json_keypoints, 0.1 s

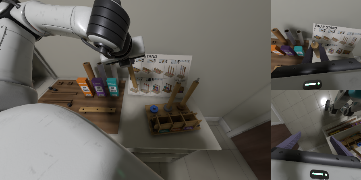R 340 -390 311, 0 0 -100, 0 100 0, 128. L 439 285 323, 67 38 -64, 62 -76 19, 24. Base. Head 34 45. Camera 137 46 526, 59 39 -71, 56 -83 0
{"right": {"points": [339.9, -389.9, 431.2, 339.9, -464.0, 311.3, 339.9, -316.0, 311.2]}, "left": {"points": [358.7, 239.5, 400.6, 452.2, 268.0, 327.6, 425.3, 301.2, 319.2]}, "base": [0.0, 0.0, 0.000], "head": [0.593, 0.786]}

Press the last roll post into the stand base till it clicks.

{"right": {"points": [340.1, -390.2, 431.4, 340.1, -464.1, 311.3, 340.1, -316.1, 311.4]}, "left": {"points": [370.5, 195.2, 382.5, 456.7, 228.5, 305.3, 445.1, 244.4, 301.8]}, "base": [-0.1, 0.0, 0.000]}
